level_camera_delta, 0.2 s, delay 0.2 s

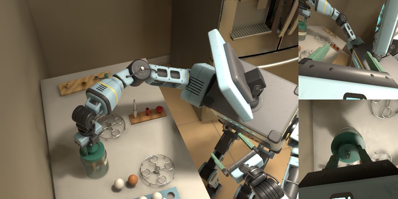R -260 1204 823, -1 100 0, 68 0 73, 55. L 264 1004 686, -47 7 88, 81 -35 46, 110. Base. Camera 1372, -1 74 67, 100 1 0

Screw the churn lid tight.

R501523501500564499490 L497501499500500500500
